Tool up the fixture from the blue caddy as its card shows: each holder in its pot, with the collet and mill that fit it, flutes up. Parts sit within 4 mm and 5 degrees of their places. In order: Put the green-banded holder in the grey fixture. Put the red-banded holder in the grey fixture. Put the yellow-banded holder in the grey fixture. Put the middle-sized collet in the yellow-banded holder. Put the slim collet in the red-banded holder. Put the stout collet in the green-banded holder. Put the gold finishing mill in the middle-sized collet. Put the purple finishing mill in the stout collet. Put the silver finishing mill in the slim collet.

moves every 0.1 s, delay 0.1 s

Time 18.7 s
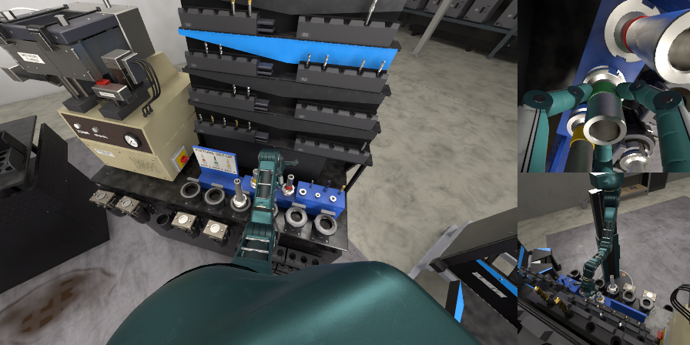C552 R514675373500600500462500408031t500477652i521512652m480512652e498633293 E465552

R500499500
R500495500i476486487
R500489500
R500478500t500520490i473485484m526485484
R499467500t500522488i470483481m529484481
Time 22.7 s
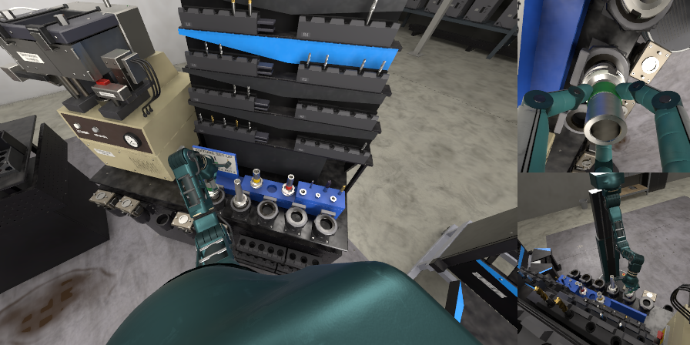C552 R447664361500600500462500407030t500477652i521512652m480512652e467632290 E465552

R501502499i467482478m533483478
R501501498i467483478m533483478
Ri467483478m533483478
Ri467483478m533483478
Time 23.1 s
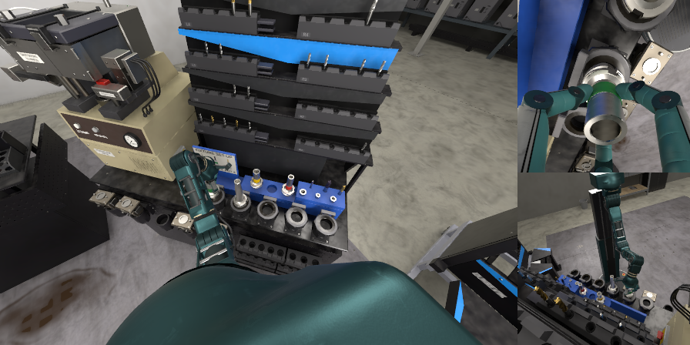C552 R447667361500600500462500408030t500477652i521512652m480512652e468633289 E465552

Ri467483478m533484478
Ri467483478m533484478
Ri467483478m533484478
Ri467483478m533484478
R501496499i467483478m533484478
Ri467483478m533484478
Ri467483478m533484478
Ri467483478m533484478
Ri467483478m533484478
Ri467483478m533484478
R500500498i467483478m533484478
R500505498i467483478m533484478
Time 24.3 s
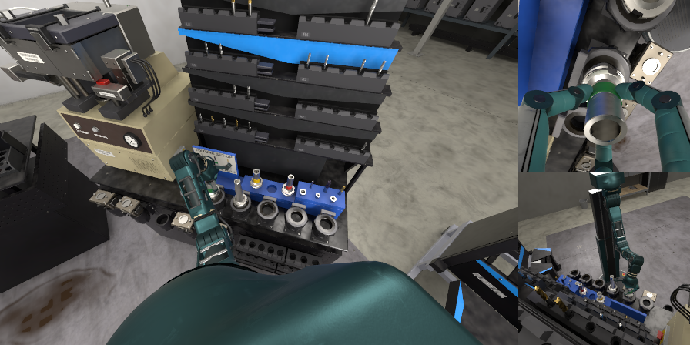C552 R447666361500600500462500408030t500477652i521512652m480512652e468633289 E465552

R501509498i467483478m533484478
R501509499i467483478m533484478
R501507499i467483478m533484478
R500507499t500518491i474487485m526488485
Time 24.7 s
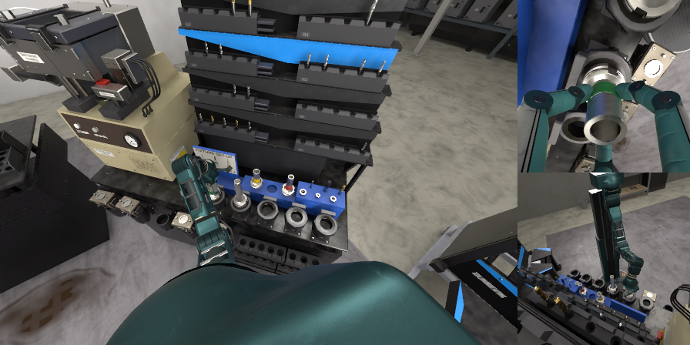C552 R447671360500600500462500407030t500477652i521512652m480512652e468634288 E465552

Rt500506497i490495496m510495496
Rt500499500i501500500m499500500
Rt500499500
Rt500499500i501501500m499501500
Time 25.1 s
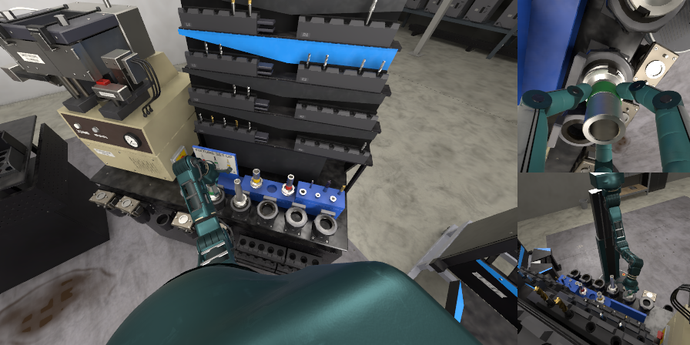C552 R447672361500600500462500407034t500475652i522513653m478512653e468634288 E465552

Rt500499500i502501500m499501500
Rt500495500i505503500m495503500
Rt500492500i506503500m494504500
hold
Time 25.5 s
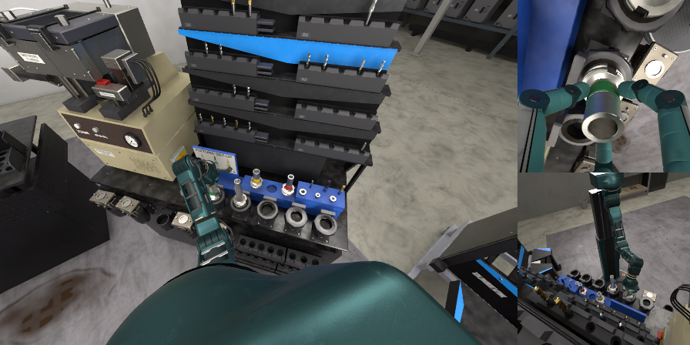C552 R447672361500600500462500408041t500472652i525515653m475514653e468634288 E465552

Rt500497500
hold
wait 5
R500502501
hold
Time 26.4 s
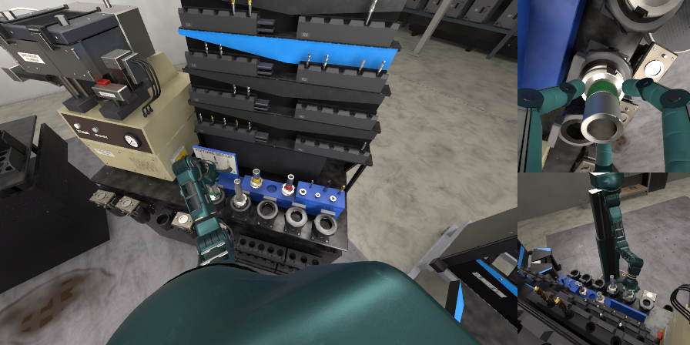C552 R447672361500600500462500407050t500467652i529517653m471517653e468634288 E465552

hold
R500501500
hold
R500500500
R500496500
R500490500
R500479500
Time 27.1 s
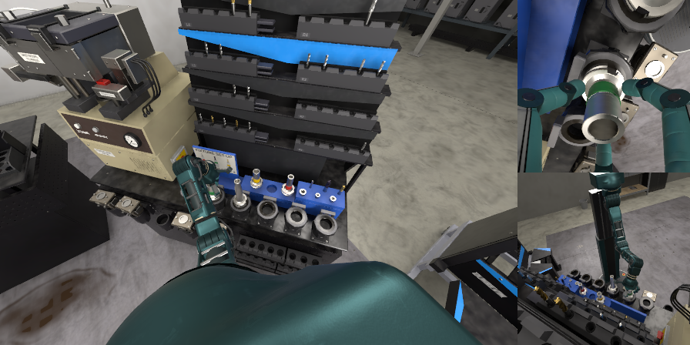C552 R447672361500600500462500408050t500467652i529517653m471517653e468634288 E465552

R500469500
R501463501
R505462502501500500500t500503500i497498499m504498499
R515462506505501502500t500503499i495497498m505497498
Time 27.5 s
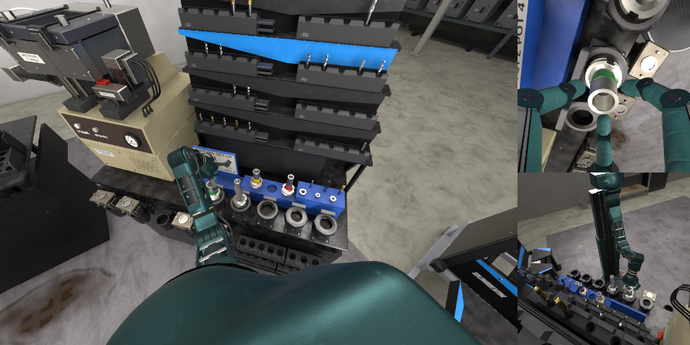C552 R447658361500600500462500407050t500467652i529517653m471517653e466630293 E465552

R527463509510502503500t500511496i485491494m516491494
R538466511514503504500t500501500i499500500m501500500
R545471511516504503500t500507498i492495497m509495497
R551478510517505502500t500497502i506503503m494504503
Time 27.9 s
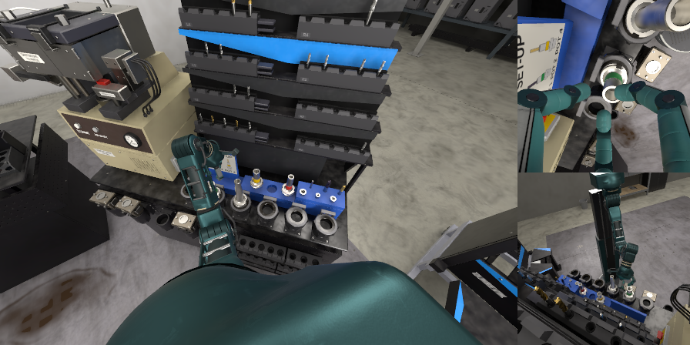C552 R457644365496599513460511409030t500474650i519511649m481511650e471631293 E465552

R553485507518506501500
R555492503519506500500t500496502
R556497500518507499500
R557499498514507498500
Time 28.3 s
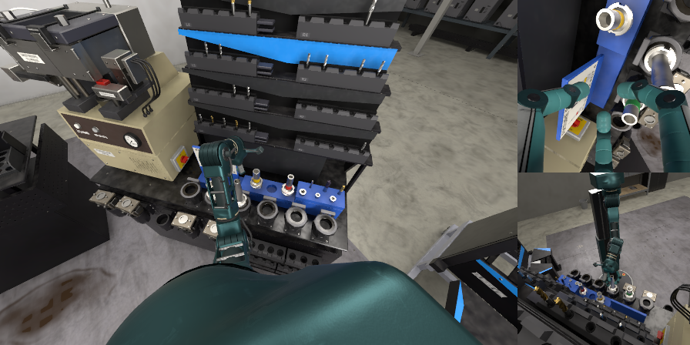C552 R478637369496592538452532418039t500472652i524514652m476514652e481637287 E465552

R556500497508507497500
R556502497500507496500
R556504498492506496500
R556509500486505498500
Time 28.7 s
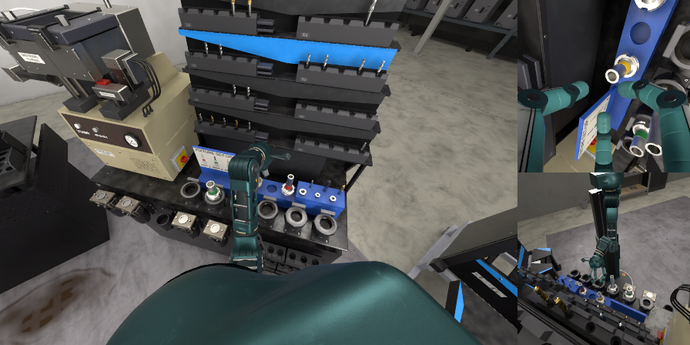C552 R505636368505588548446543428041t500471652i525514652m475514652e493641283 E465552

R554514501482504500500
R548519502481503501500
R539521503482502502500
R528522504482501503500
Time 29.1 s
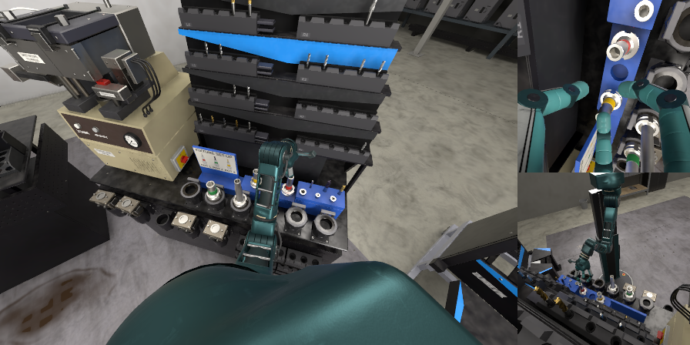C552 R524641367507596528442526423041t500471652i525514652m475514652e500636290 E465552

R519520504483500504500
R509515503487500504500
R504510501491500503500
hold
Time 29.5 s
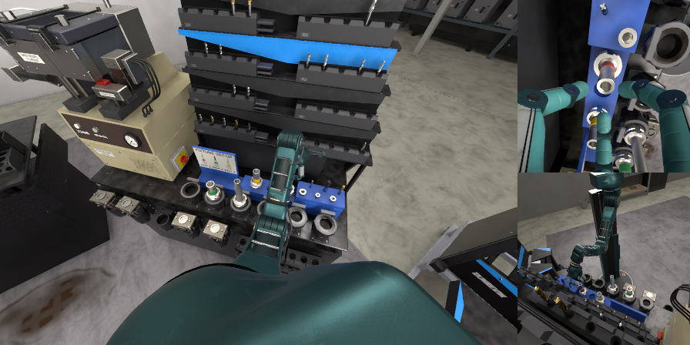C552 R533649368501600504441504419041t500471652i525514652m475514652e506628298 E465552

R500502499499500500500
hold
hold
R500505501
